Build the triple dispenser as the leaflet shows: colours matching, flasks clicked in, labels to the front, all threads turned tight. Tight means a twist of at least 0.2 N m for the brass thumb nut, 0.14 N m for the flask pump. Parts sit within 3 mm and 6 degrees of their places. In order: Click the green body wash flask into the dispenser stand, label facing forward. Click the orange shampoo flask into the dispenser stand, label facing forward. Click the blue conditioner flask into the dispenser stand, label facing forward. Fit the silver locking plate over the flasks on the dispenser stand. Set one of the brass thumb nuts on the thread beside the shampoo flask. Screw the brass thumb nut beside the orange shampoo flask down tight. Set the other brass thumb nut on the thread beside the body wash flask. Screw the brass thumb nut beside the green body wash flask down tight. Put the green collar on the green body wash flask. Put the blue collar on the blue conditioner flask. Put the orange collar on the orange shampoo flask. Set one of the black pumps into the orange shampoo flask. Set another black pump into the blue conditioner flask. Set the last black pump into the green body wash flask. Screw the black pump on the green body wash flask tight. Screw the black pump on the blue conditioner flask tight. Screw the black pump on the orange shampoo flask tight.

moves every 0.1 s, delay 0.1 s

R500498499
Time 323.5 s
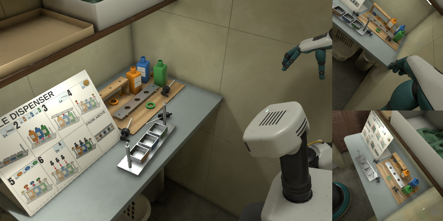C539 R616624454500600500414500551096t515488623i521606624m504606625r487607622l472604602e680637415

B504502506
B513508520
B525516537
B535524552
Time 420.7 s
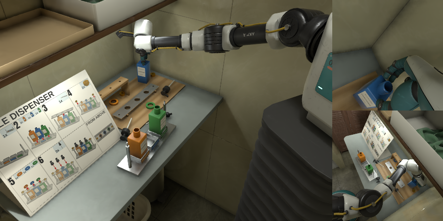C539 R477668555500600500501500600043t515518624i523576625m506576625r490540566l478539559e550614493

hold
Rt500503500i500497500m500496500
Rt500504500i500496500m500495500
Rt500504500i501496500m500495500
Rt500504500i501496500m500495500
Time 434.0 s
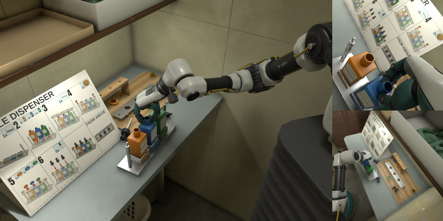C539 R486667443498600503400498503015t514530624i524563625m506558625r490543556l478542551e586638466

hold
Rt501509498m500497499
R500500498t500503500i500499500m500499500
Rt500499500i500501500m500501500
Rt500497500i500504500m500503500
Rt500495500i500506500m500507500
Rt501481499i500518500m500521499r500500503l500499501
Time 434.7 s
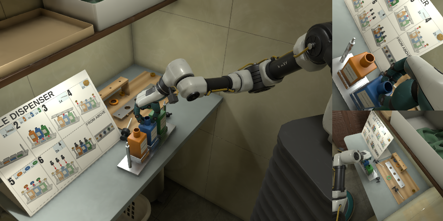C539 R486667443498600503400498503020t514528624i524566625m506560625r490543556l478542551e586638466

Rt501476499m500523499r500497506l501498505
Rt502477499i500510500m500515500r500499504l500499504
Rt500494500i500503500r500498505l501499506
Rt500504501r500499505
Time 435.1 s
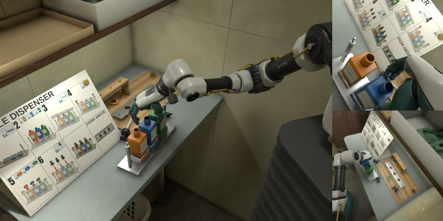C539 R486667443498600503400498503063t515504624i524582625m506583625r490541561l478540555e586638465

Rr500499503l501499504
Rt500504500r500500502
Rt500502500l500500501
hold
R500498499
R501492499
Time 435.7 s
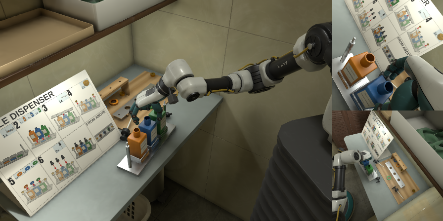C539 R486667443498600503400498503057t515511624i524582625m506583625r490540566l479539560e586638465

R501486499500501499500
R500483501498504497500
R496483505496507494500
R489486519497510493500
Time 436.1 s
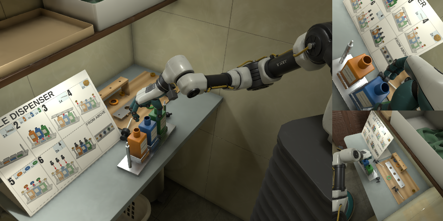C539 R486663443500600502400500506057t515511624i524582625m506583625r490540566l479539560e584636468

R481490534499511493500
R478498545501510496500
R478506551502510499500
R484514554504509501500
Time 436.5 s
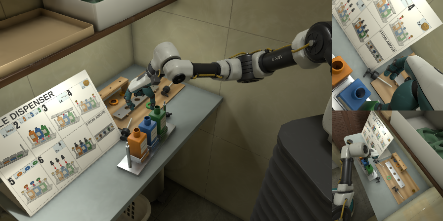C539 R480660456509600499402509520057t515511624i524582625m506583625r490540566l479539560e576630470

R489520554504508502500
R493525554505508503500
R494526554505508503500
R495527553504508504500
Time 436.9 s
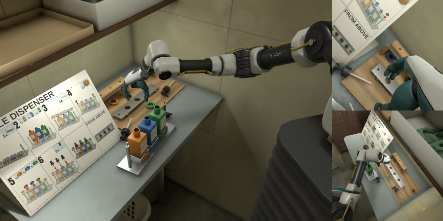C539 R474668479507600502406506532057t515511624i524582625m506583625r490540566l479539560e575627472

R496527551504508504500
R497527547503509504500
R497523539501508504500
R498518528500508504500
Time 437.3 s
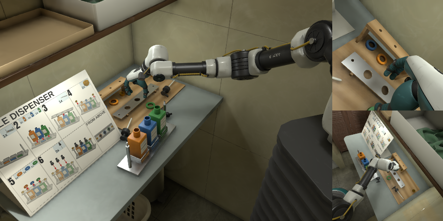C539 R472680501504600505410501544057t515511624i524582625m506583625r490540566l479539560e572628469

R498514517498507503500
R498510509497506502500
R499506503497505501500
R500502500498503501500
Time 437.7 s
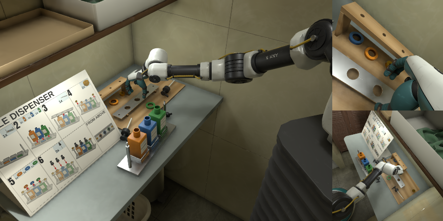C539 R471686510500600502415499553057t515511624i524582625m506583625r490540566l479539560e566628465

hold
hold
R501499500
R501500500500500499500m500501500
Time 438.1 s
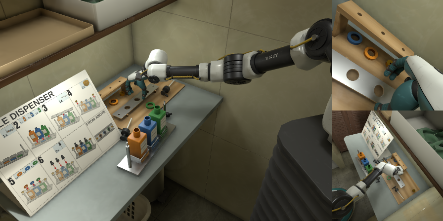C539 R470687510499600500417499555057t515511624i524582625m506582625r490540566l479539560e565628464

R501502499
R500505499500500499500
R500507498m500501500
R501507498
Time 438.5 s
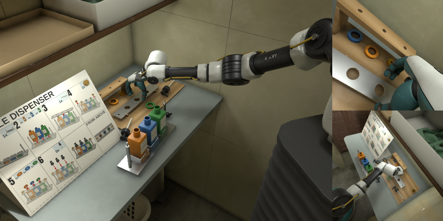C539 R470690511500600500417500555057t515511624i524582625m506583625r490540566l479539560e564628463

R502506499
R502505499
R502504498
hold
